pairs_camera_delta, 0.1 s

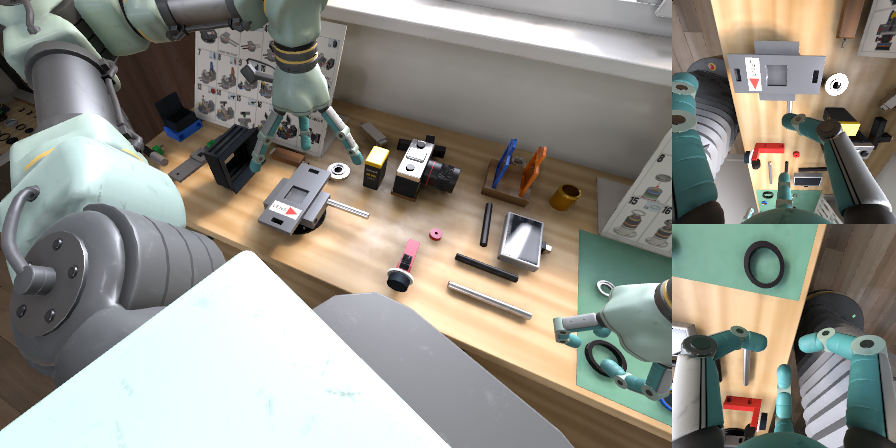R 364 177 444, 0 59 81, -70 57 -42, 38, tips 0 -29 132, 23 13 132, -23 13 132. L -54 -140 559, 0 59 81, -10 -80 59, 120, tips 0 6 145, 86 -49 137, -86 -49 138. Base. Head 44 54. Camera 560, 0 -59 -81

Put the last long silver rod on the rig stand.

R: position x=-21 y=-18 z=+28 rotation rx=-0.1 ry=-4.0 rz=-5.5 grip=-1 thumb thumb_x=+0 thumb_y=+1 thumb_z=+0 index index_x=+0 index_y=+0 index_z=+0 middle middle_x=+0 middle_y=+0 middle_z=+0 | L: position x=+0 y=+0 z=+0 rotation rx=+0.1 ry=+0.0 rz=+0.1 thumb thumb_x=+0 thumb_y=+0 thumb_z=+0 index index_x=+1 index_y=+0 index_z=+0 middle middle_x=+0 middle_y=+0 middle_z=+0
